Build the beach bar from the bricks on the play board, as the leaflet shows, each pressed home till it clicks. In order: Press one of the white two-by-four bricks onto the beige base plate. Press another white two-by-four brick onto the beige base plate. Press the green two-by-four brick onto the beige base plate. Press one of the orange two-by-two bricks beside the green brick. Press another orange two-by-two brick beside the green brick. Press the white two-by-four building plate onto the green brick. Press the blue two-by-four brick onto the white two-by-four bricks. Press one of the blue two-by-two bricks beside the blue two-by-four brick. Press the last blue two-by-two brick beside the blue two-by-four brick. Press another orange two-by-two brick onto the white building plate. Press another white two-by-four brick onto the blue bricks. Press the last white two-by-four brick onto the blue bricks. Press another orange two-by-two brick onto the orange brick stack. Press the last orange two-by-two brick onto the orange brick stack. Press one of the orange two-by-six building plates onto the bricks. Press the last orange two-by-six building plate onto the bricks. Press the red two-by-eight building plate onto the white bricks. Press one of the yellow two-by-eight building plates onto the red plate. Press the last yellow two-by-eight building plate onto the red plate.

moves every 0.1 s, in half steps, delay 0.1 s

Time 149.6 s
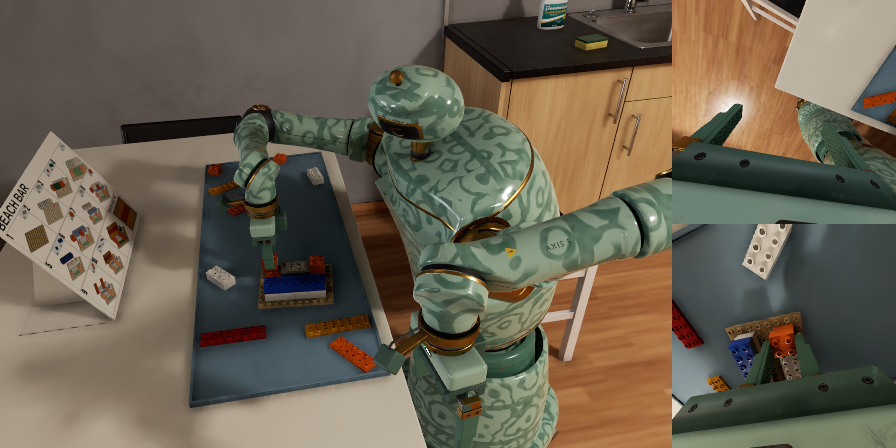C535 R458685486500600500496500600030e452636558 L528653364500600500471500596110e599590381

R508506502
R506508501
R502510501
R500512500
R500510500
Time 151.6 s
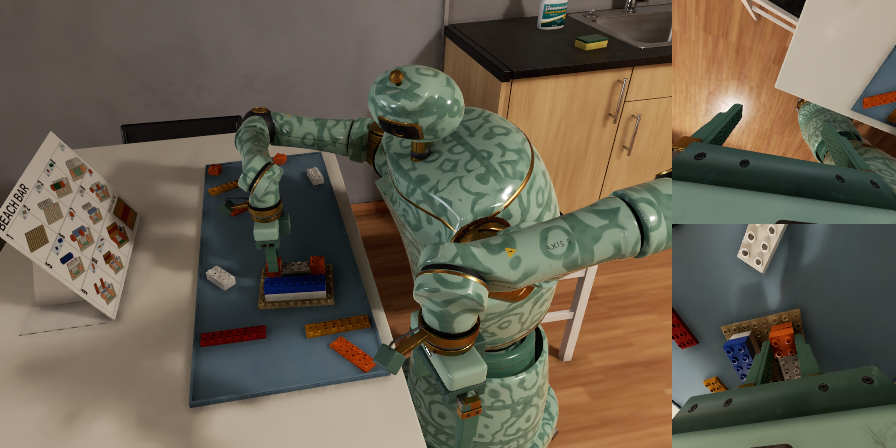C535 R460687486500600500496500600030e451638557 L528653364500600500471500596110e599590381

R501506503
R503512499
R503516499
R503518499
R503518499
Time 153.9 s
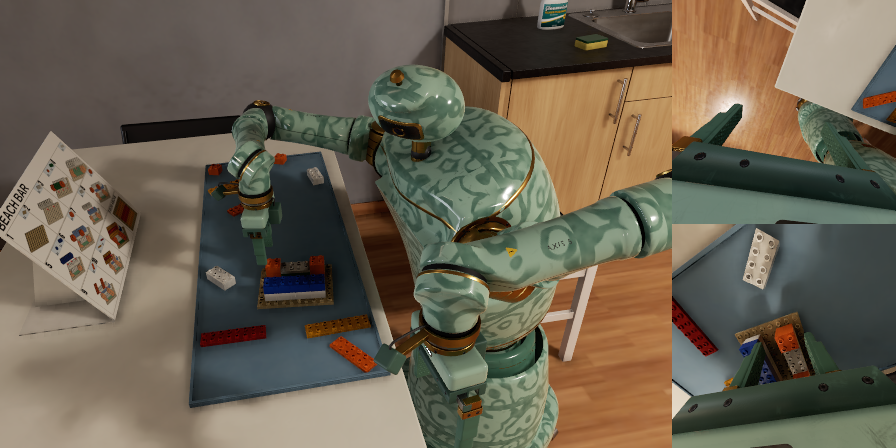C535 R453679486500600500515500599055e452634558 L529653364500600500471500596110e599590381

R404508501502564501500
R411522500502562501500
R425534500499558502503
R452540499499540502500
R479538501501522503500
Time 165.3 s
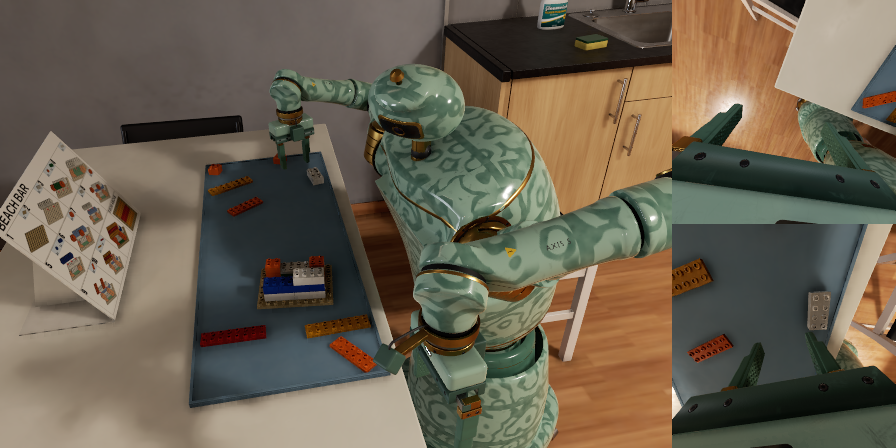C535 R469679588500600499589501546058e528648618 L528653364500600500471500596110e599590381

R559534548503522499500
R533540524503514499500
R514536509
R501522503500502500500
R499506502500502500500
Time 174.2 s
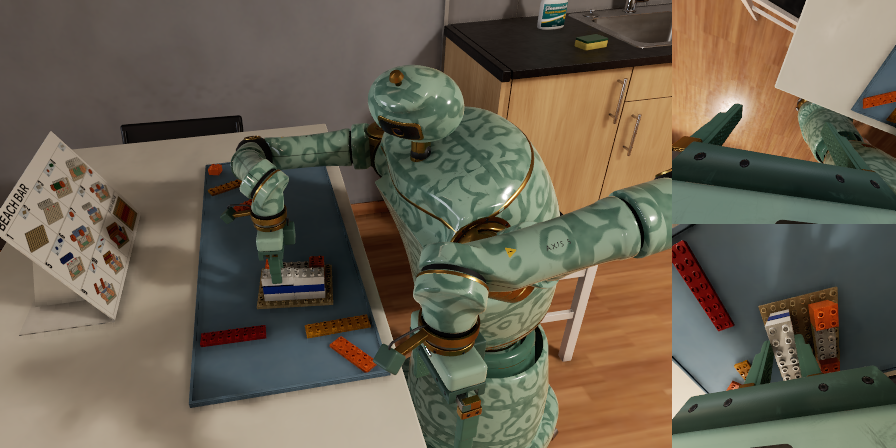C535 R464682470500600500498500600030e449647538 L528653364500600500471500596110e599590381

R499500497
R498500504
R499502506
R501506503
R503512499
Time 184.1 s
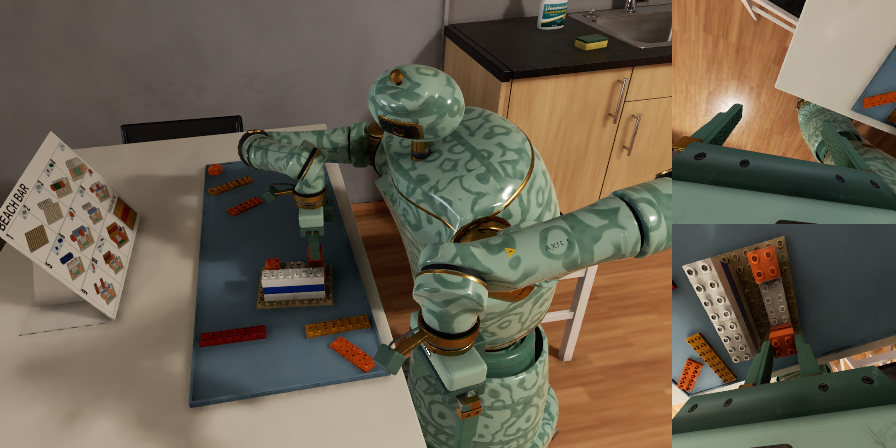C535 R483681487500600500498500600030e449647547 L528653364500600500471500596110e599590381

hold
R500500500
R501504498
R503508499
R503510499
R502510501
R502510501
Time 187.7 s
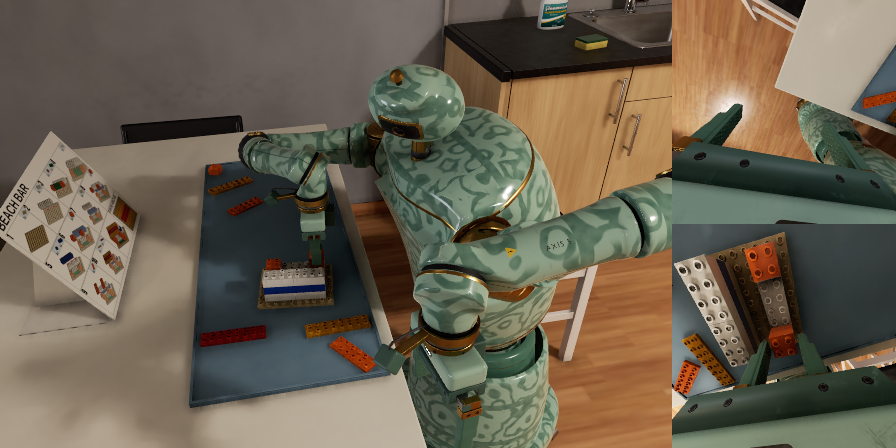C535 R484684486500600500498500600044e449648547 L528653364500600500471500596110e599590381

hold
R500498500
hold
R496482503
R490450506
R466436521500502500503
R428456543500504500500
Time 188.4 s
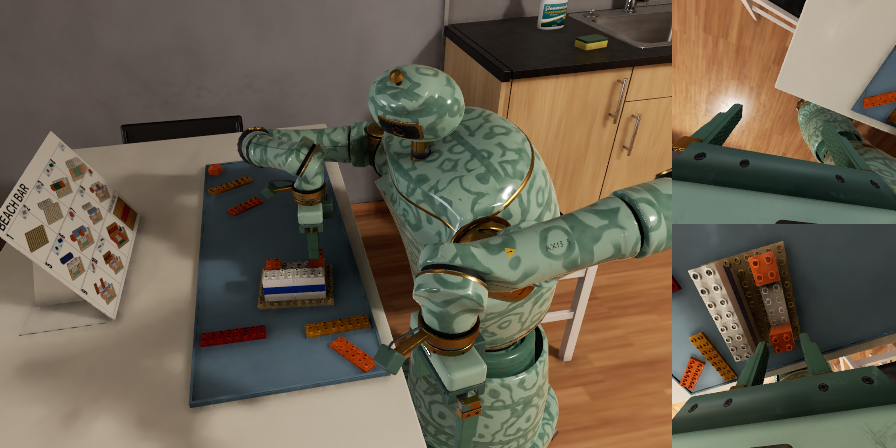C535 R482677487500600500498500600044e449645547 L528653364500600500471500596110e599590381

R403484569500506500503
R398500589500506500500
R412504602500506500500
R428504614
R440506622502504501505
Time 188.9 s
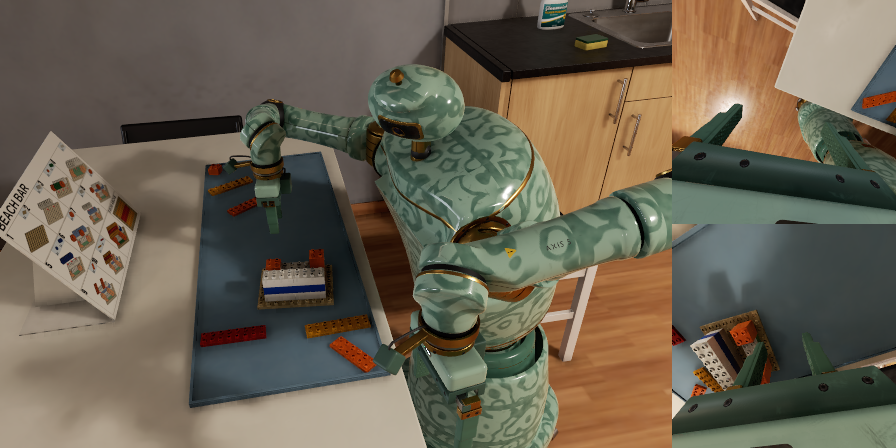C535 R459674508501600500503500600050e457639574 L528653364500600500471500596110e599590381

R446508627502506501500
R452506628501506503500
R456506630501506503500
R456508630502506501503
R449508626502506501500
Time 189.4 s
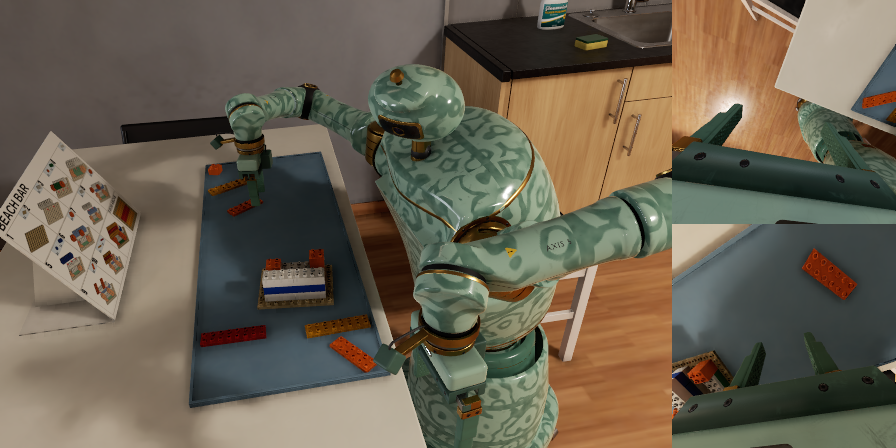C535 R447676538500600499507501600055e478640600 L528653364500600500471500596110e599590381

R441508625502506501500
R433508621502506501500
R430508619
R426508618502504501500
R426506618502506501500
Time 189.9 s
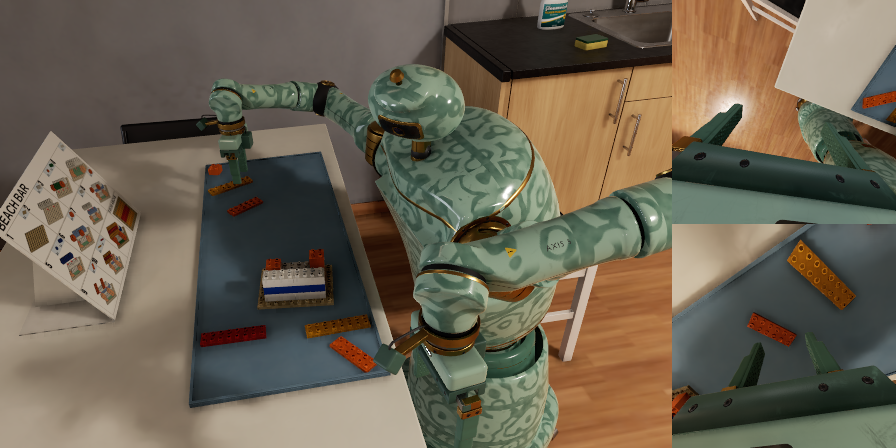C535 R430678573501600499512501599058e490641608 L528653364500600500471500596110e599590381

R426508618504506502500
R427508616503506504500
R426508613503506504500
R430512609
R441524591504504502500
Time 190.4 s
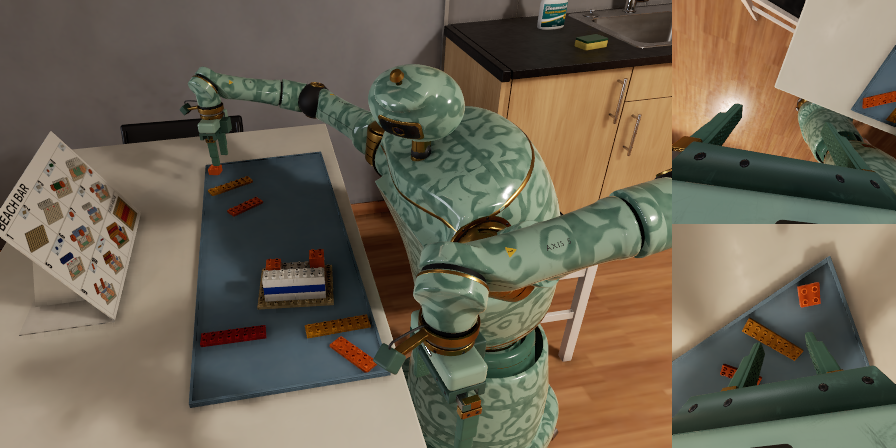C535 R411680602501600499517501599058e483641604 L528653364500600500471500596110e599590381

R458536564
R479542534504502502500
R492534512
R498518504
hold
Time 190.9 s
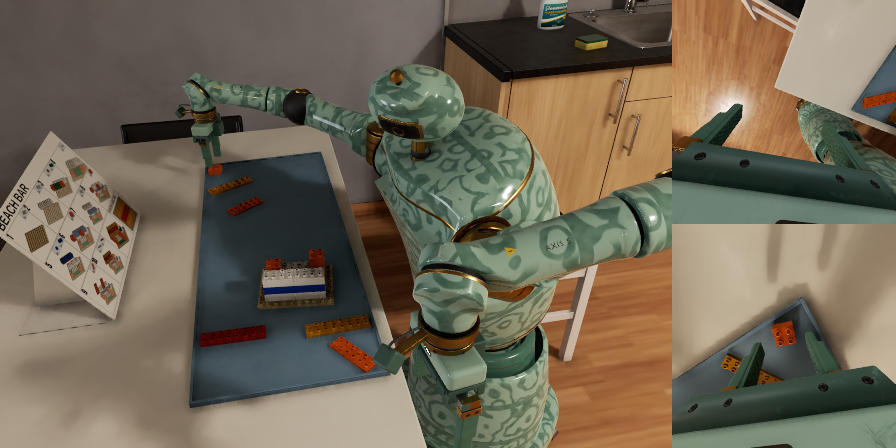C535 R404688614500600500519500598058e474642597 L528653364500600500471500596110e599590381

hold
hold
hold
R502514501500500500494
R501530503
R501532503
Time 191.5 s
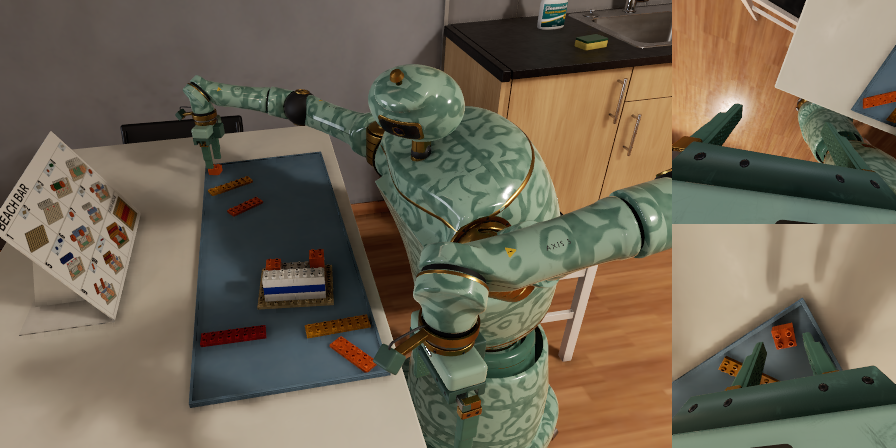C535 R404690614500600500519500598052e474642597 L528653364500600500471500596110e599590381

R500522500
R503512499500502500500
R503504499
hold
hold
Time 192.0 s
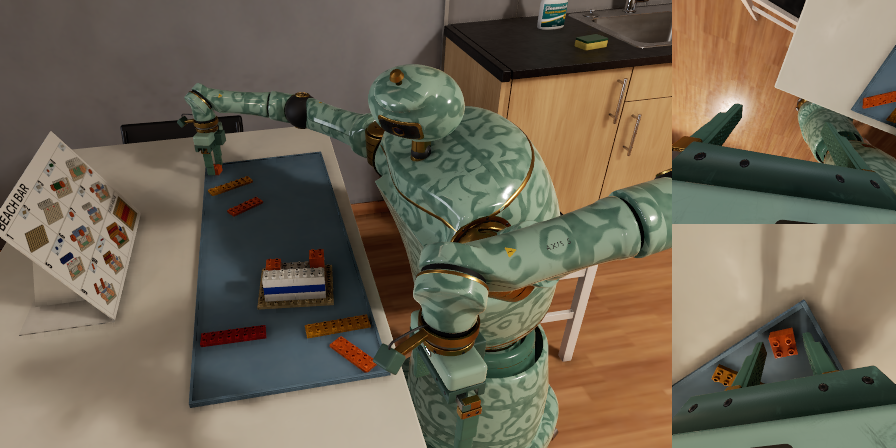C535 R404695614500600500520500598052e475645597 L528653364500600500471500596110e599590381

R500498500500500500460
R500498500500500500460
R500498500500500500460
R502500501500500500490
R502500501500500500490
R502498501500500500490
hold
hold
hold
R500500500
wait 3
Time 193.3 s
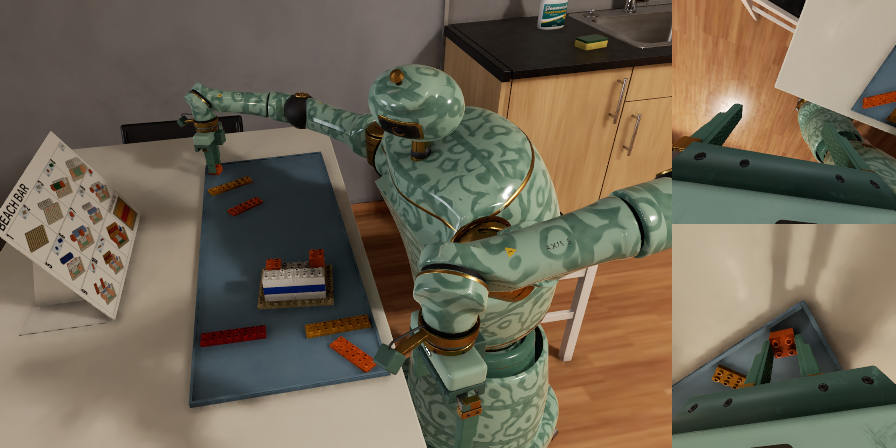C535 R404695614500600500520500598030e474645597 L528653364500600500471500596110e599590381

R509470482500498500500
R519446460500496500500
R535446426500496500500
R548464394498496499500
R556478378498494499500
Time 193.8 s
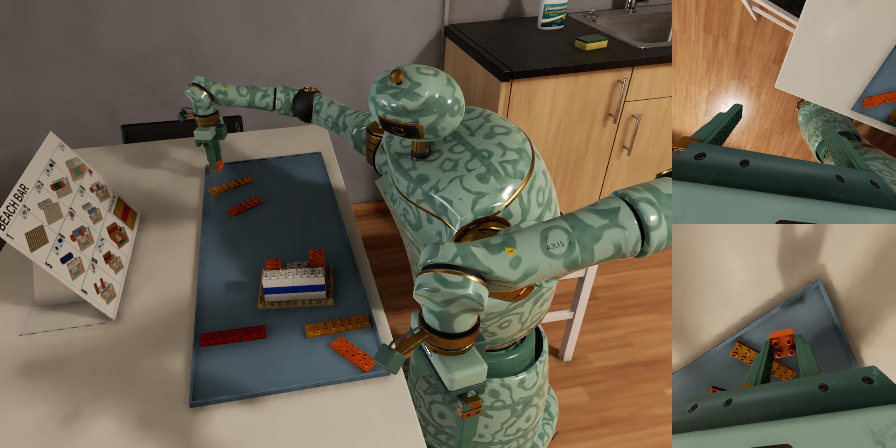C535 R409686603500600501517499598030e479643601 L528653364500600500471500596110e599590381

R558484375498494499500
R558484375499494497500
R558484375499494497500e498494499
R556484374498494499500e488492492
R556486374496494498500
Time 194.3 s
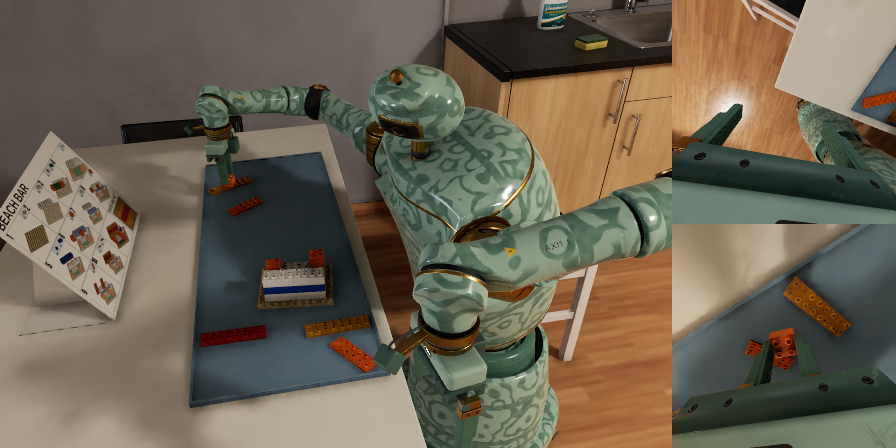C535 R421682574499600501513499599030e485643605 L528653364500600500471500596110e599590381

R556486374497494496500
R556486374499494497500
R556484374500494500500
R558484375498494499500
R558486375498494499500
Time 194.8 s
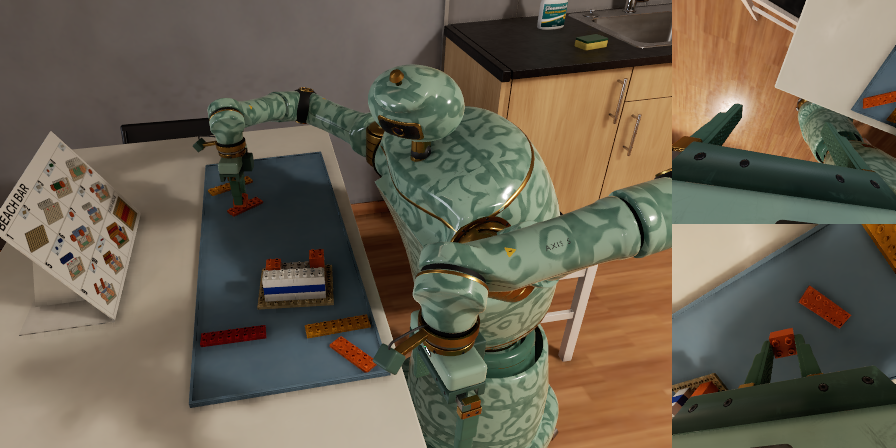C535 R436678539499600501507499600030e476642599 L528653364500600500471500596110e599590381

R556486374498494499500
R556486374498494499500
R556484374498494499500
R555486376498494499500
R553490379498494499500
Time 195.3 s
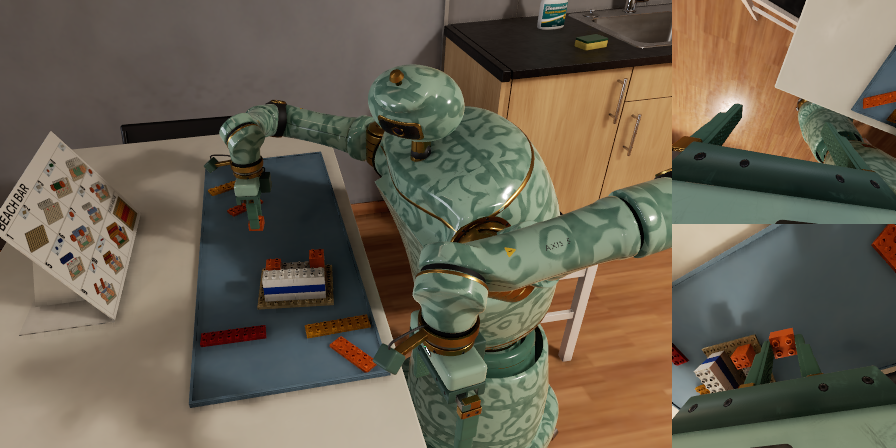C535 R450675507500600501502499600030e459641578 L528653364500600500471500596110e599590381

R548504394498494499500
R538518416
R521528450498498499500
R510532478
R504522495
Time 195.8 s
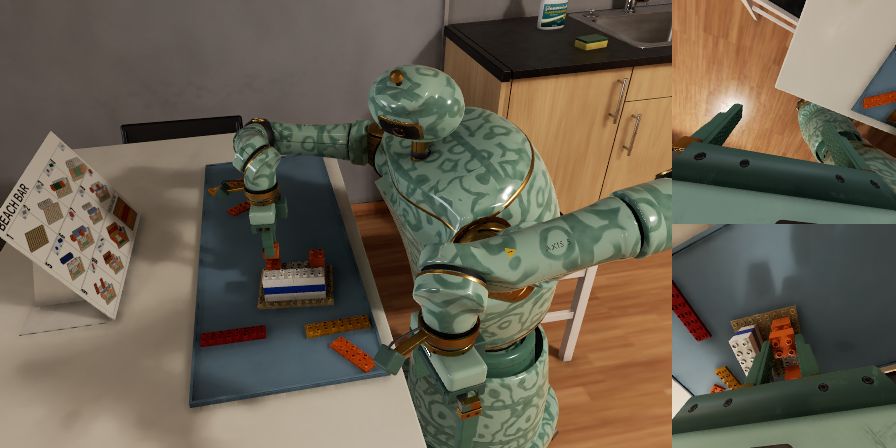C535 R459679486500600501498499600030e451643555 L528653364500600500471500596110e599590381

hold
R500500500
hold
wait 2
R502500501
R500504500
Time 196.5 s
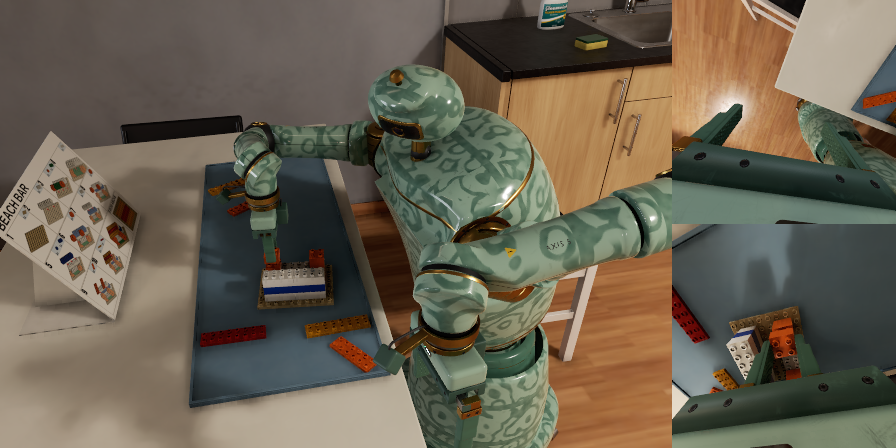C535 R459681486500600500498500600030e450646555 L528653364500600500471500596110e599590381

R499508502
R499510502
R500510500
R500510500
R502498501
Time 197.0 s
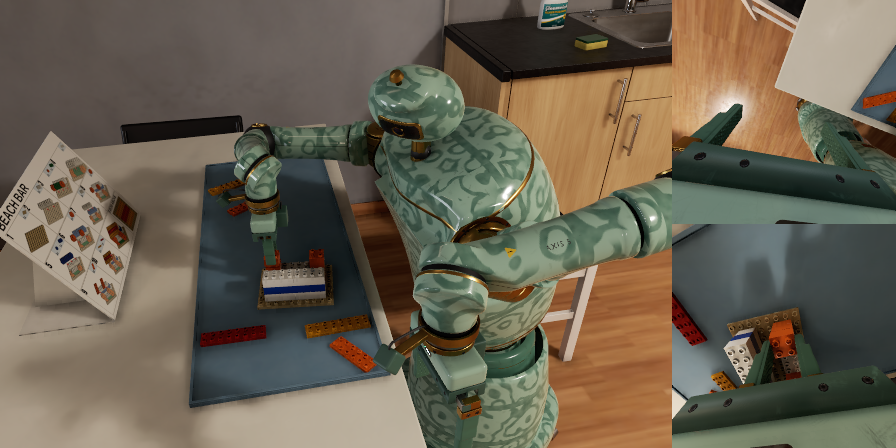C535 R459683486500600500498500600030e451647555 L528653364500600500471500596110e599590381

hold
hold
hold
hold
R500500500
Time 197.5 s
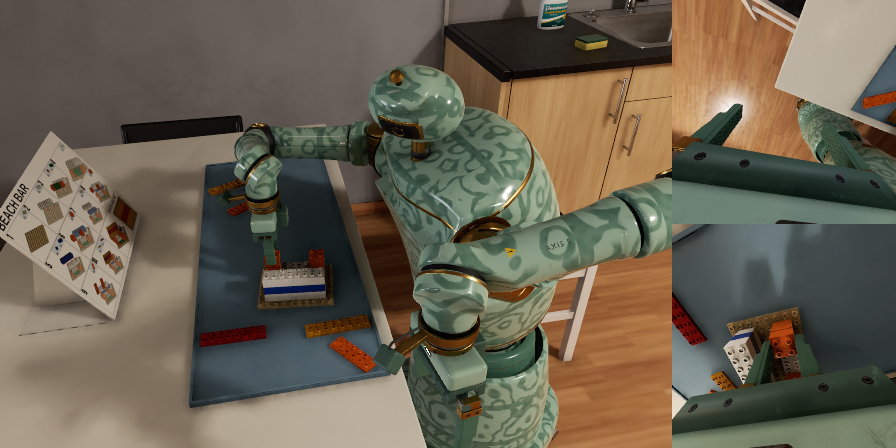C535 R459683486500600500498500600030e451647555 L528653364500600500471500596110e599590381

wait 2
R502502501
R504502502
R506502501
R503502499
R499500497
R497500501
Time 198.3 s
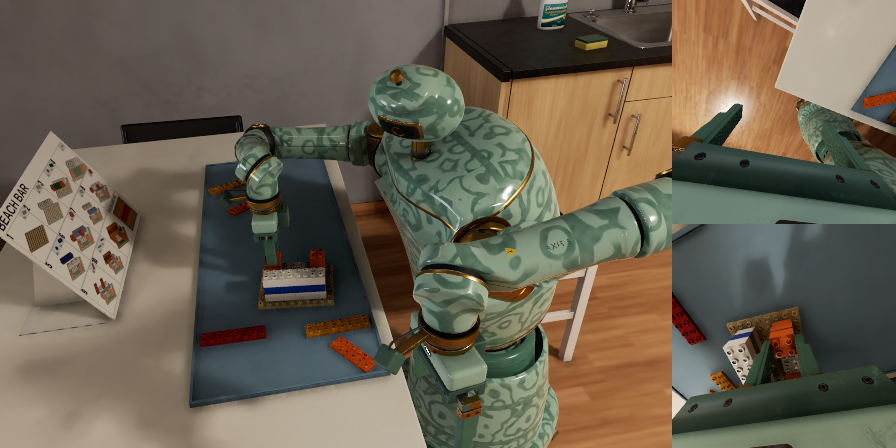C535 R459683486500600500498500600030e451647555 L528653364500600500471500596110e599590381

R497500505
R500504504
R502508501
R503514499
R503518499
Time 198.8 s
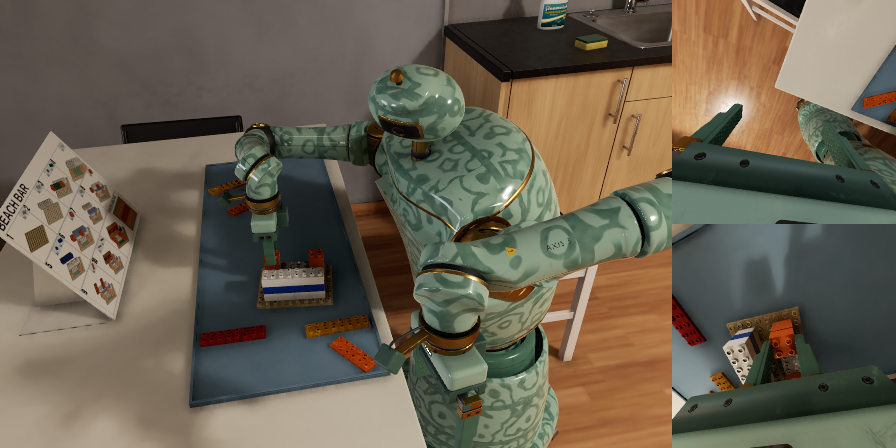C535 R459683486500600500498500600030e451647555 L528653364500600500471500596110e599590381

R503518499
R500500500
hold
hold
R503500499
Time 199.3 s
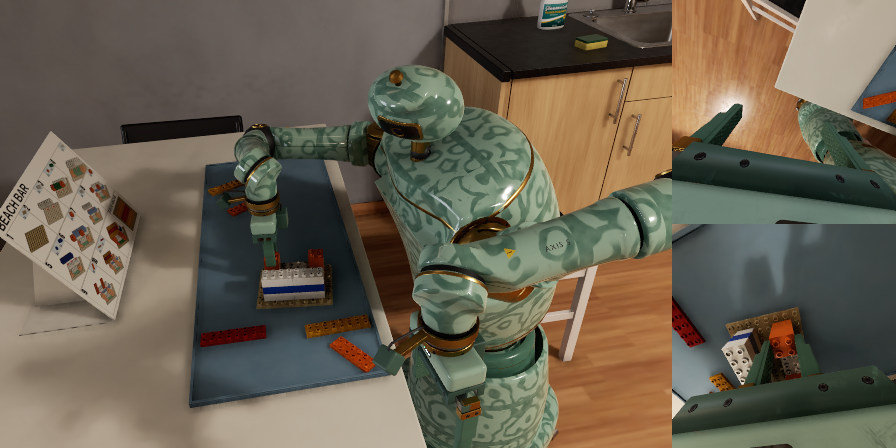C535 R459684486500600500498500600030e451647555 L528653364500600500471500596110e599590381

hold
hold
R502500501500500500514
hold
hold
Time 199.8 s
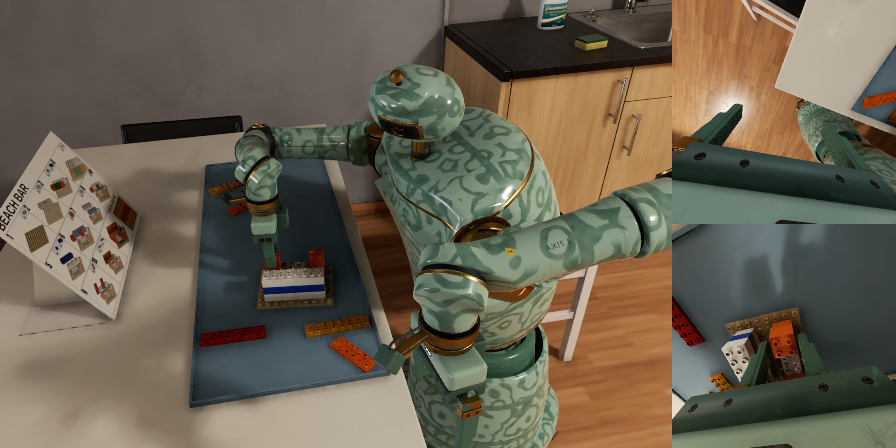C535 R459684486500600500498500600044e451647555 L528653364500600500471500596110e599590381

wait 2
R500498500
R500494500
R498470508500496500500
R495442520500492500506
R482446556500484500500
R467472597500474500504
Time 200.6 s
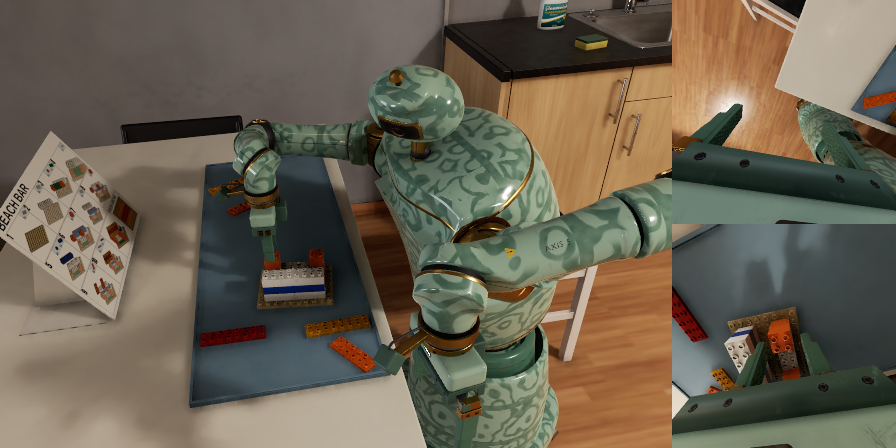C535 R459680487500600500496500600046e451643557 L528653364500600500471500596110e599590381

R458496624500470500500
R458506630500470500504
R458510626500470500500
R457512628500468500500
R456512630502468501500
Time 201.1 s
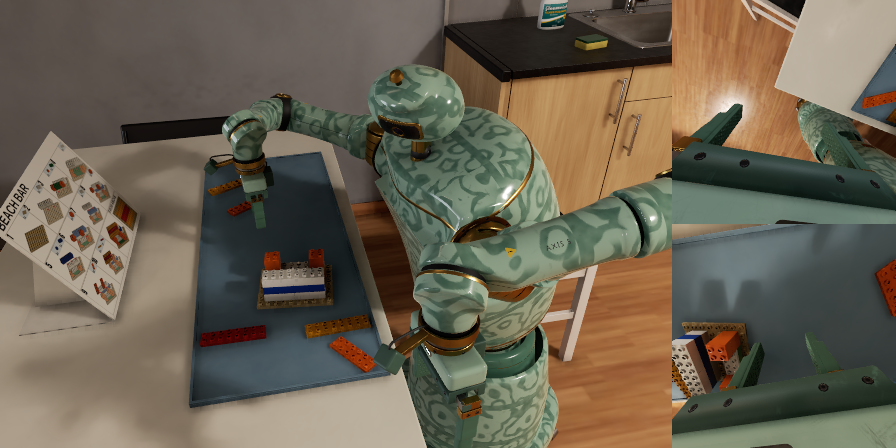C535 R449676517500600500471501596058e464639585 L528653364500600500471500596110e599590381

R456512630502468501500
R457512628502470501500
R458514626500470500500
R462522613500472500500
R468534591501476503500
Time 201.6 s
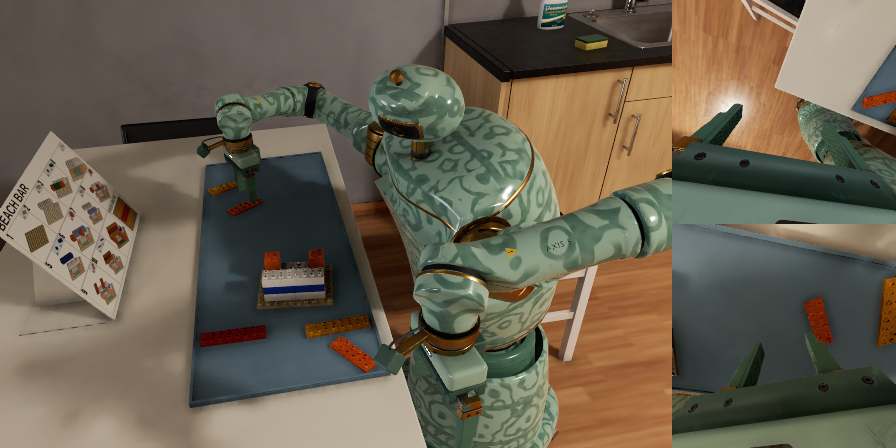C535 R438679550501600499445501584058e483640604 L528653364500600500471500596110e599590381

R480540557502484501500
R492540527502492501500
R498528508502496501500
hold
R500502500
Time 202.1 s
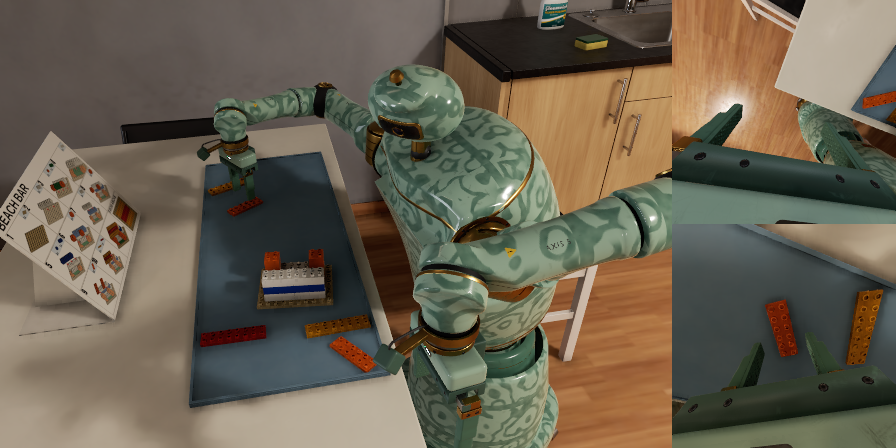C535 R433688563500600500435501576058e489643608 L528653364500600500471500596110e599590381

hold
hold
hold
R499520497500500500494
R499540497
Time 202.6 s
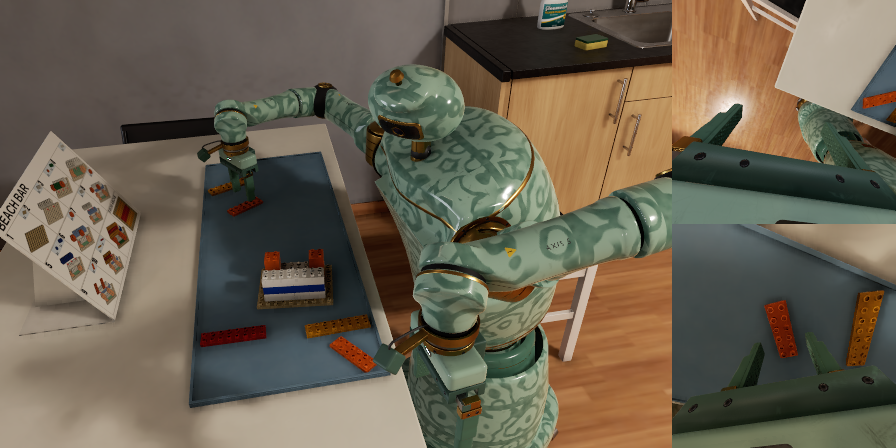C535 R433689563500600500435500576058e489643608 L528653364500600500471500596110e599590381

R499546497
R500534500
R502518501
R502506501
hold
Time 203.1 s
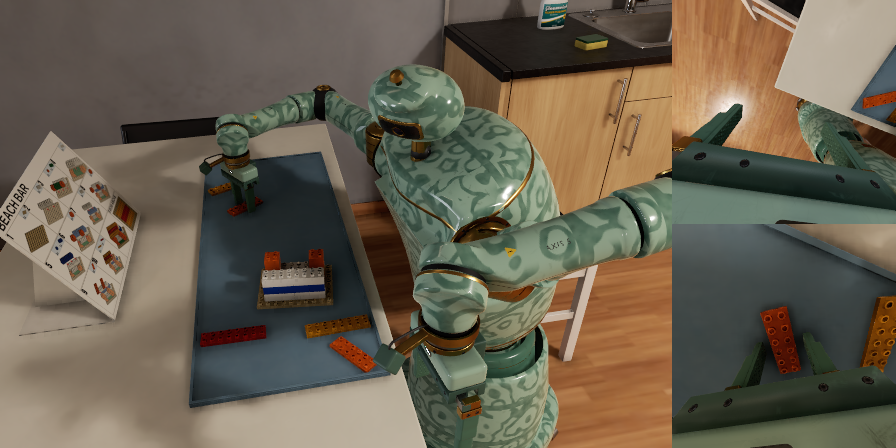C535 R433697563500600500435500576052e489644608 L528653364500600500471500596110e599590381

hold
R500498500500500500460
R500498500500500500460
R500498500500500500460
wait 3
R507468490500492500500
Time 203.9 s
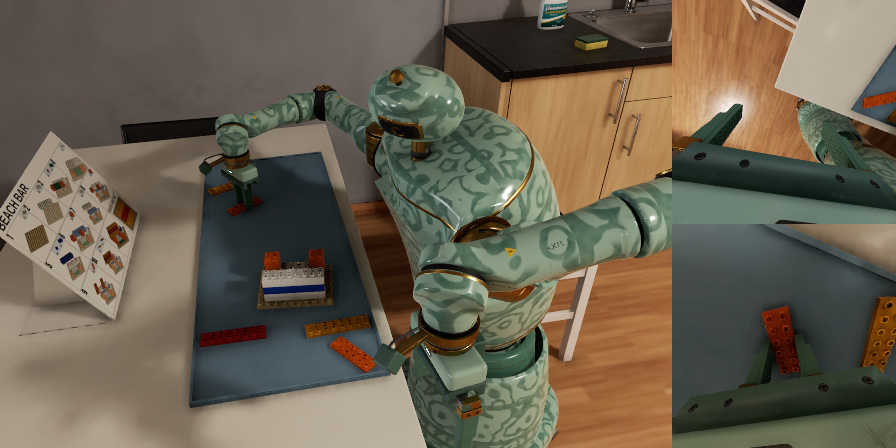C535 R433697563500600500435500576031e489644608 L528653364500600500471500596110e599590381

R516438476500484500500
R536436444500478500500
R554456415500474500500
R563470397500470500500
R562474388500470500500
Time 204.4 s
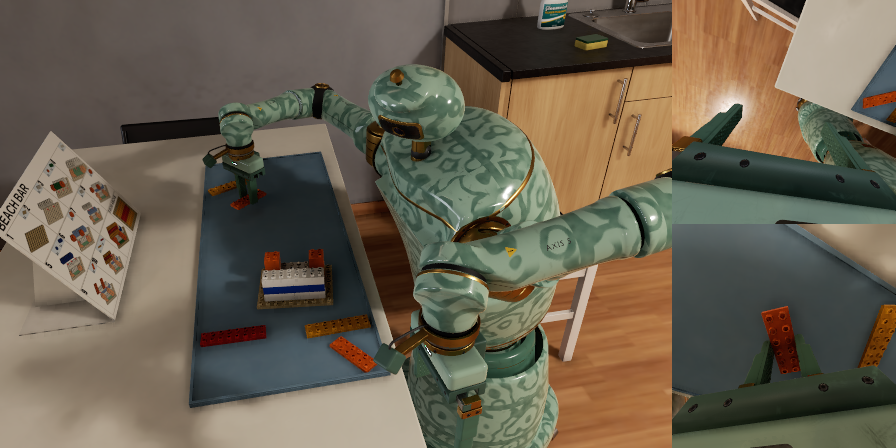C535 R438687555500600500426500568031e486642606 L528653364500600500471500596110e599590381

R553476384499470497500e431484445
R545476382499470497500e423482430
R542476380498470499500e422478416
R544476379498472499500e424484408
R550478382498472499500e429484398
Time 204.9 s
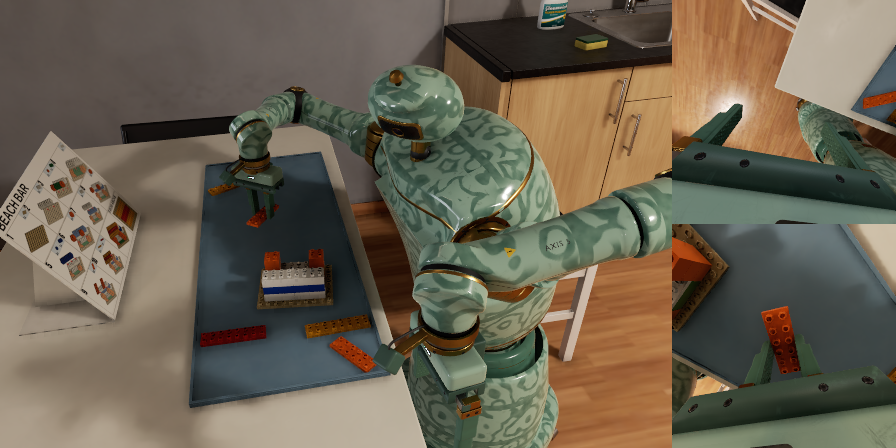C535 R451680526500600501411499546031e469638591 L528653364500600500471500596110e599590381

R553480384498470499500
R562478388498470499500
R571476394498470499500
R581478405498470499500
R586482417498472499500
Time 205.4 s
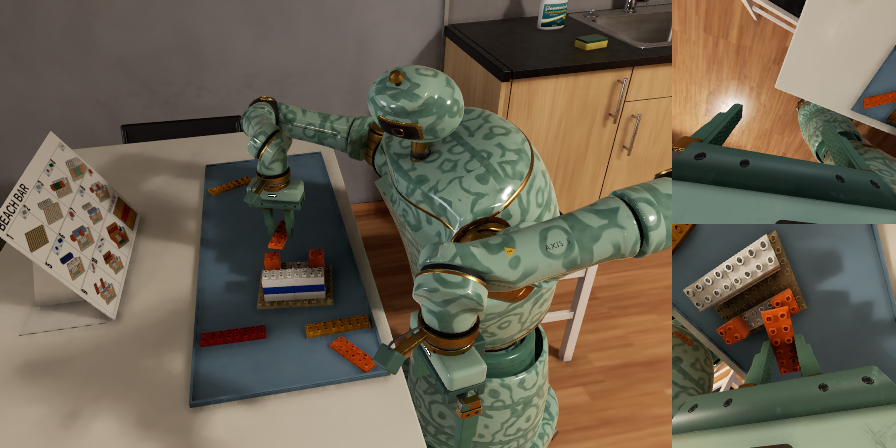C535 R466674493499600501402499518031e453633562 L528653364500600500471500596110e599590381

R578498438498476499500
R563518457498480499500
R537532478499488497500
R514532493499494497500
R504520500
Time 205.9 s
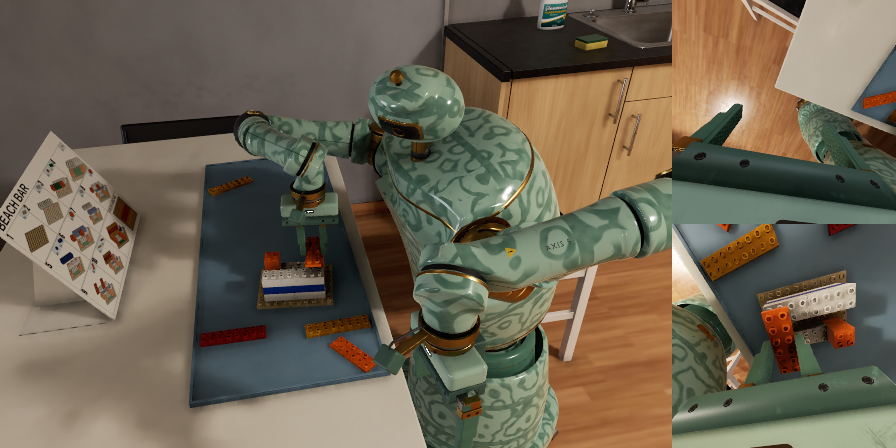C535 R483676478499600501400499499031e450634541 L528653364500600500471500596110e599590381

R502506501
hold
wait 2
R500500500
R501504498
R501508498497500501500
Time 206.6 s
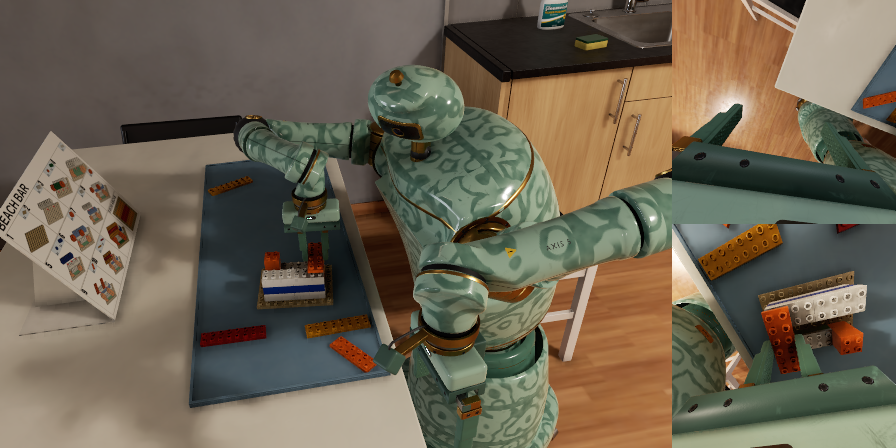C535 R483678478500600500400500498031e449635541 L528653364500600500471500596110e599590381

R500510500
R502512501
R502512501
R500498500
hold
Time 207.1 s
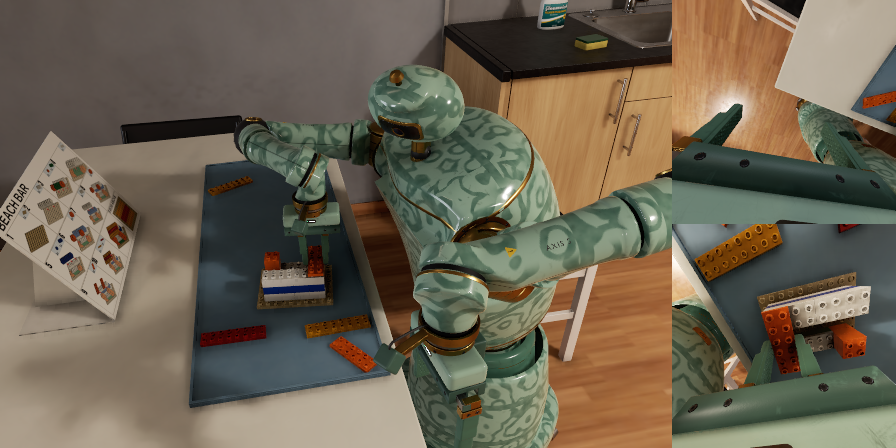C535 R483680478500600499400500498031e449637541 L528653364500600500471500596110e599590381

R502498501
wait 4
R502500501
hold
R504502502
R505500503
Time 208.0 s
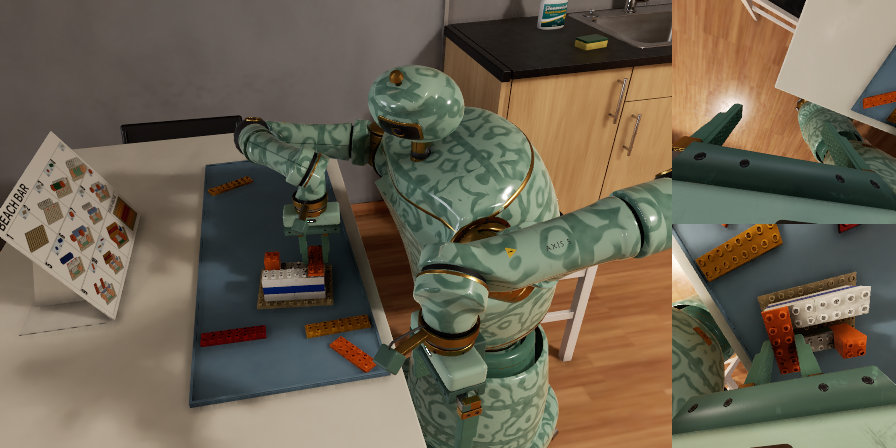C535 R483680478500600499400500498031e449637541 L528653364500600500471500596110e599590381

R504500500
R501500498
R497500501
R496502505
R498504504
